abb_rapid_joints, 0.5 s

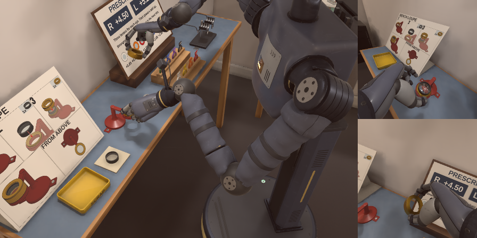R joints 110 82 -120 136 -152 65 -72, 501 -324 1010, 40 17 -90, 82 -51 27, 51, tips 16 12 124, 24 79 126, 6 78 126, -10 43 56, -22 42 51. L joints 29 4 -55 108 -12 -80 104, 528 -99 924, 36 -63 -69, -87 -49 0, 41, tips 15 -8 124, 16 -85 125, 6 -44 74, -10 -40 66, -22 -39 60. Torso joints 691. Base. Camera 481 792 1702, -9 -72 -69, -99 13 0
T_ROB_R: MoveAbsJ [110.3,82.2,-120.3,135.8,-152.2,64.6,-71.8], vmax, fine, tool0;
T_ROB_R: g_MoveTo 51.3;
T_ROB_R: Set_thumb [15.9,12.2,124.4];
T_ROB_R: Set_index [24.4,78.7,125.6];
T_ROB_R: Set_middle [6.5,78.3,125.7];
T_ROB_R: Set_ring [-9.9,42.9,56.0];
T_ROB_R: Set_little [-21.8,41.7,51.2];
T_ROB_L: MoveAbsJ [29.4,3.9,-54.7,108.5,-11.7,-80.4,103.8], vmax, fine, tool0;
T_ROB_L: g_MoveTo 40.8;
T_ROB_L: Set_thumb [15.3,-8.5,124.5];
T_ROB_L: Set_index [15.6,-84.7,125.3];
T_ROB_L: Set_middle [5.9,-43.9,74.3];
T_ROB_L: Set_ring [-10.1,-40.2,66.4];
T_ROB_L: Set_little [-21.5,-39.0,59.7];
Set_torso [690.9];
Set_base [0.0,0.0,0.0];

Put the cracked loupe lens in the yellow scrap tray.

T_ROB_R: MoveAbsJ [110.3,82.1,-120.3,135.8,-152.2,64.7,-71.9], vmax, fine, tool0;
T_ROB_R: g_MoveTo 36.4;
T_ROB_R: Set_thumb [16.9,37.2,120.4];
T_ROB_R: Set_index [22.7,67.1,124.1];
T_ROB_R: Set_middle [6.6,66.9,123.2];
T_ROB_R: Set_ring [-10.1,43.1,55.9];
T_ROB_R: Set_little [-21.2,40.9,51.8];
T_ROB_L: MoveAbsJ [29.3,2.2,-55.4,103.9,-13.2,-77.3,105.0], vmax, fine, tool0;
T_ROB_L: g_MoveTo 31.5;
T_ROB_L: Set_thumb [15.3,-11.7,124.5];
T_ROB_L: Set_index [15.6,-80.3,125.3];
T_ROB_L: Set_middle [5.9,-42.9,74.3];
T_ROB_L: Set_ring [-10.1,-40.2,65.4];
T_ROB_L: Set_little [-21.1,-39.7,59.4];
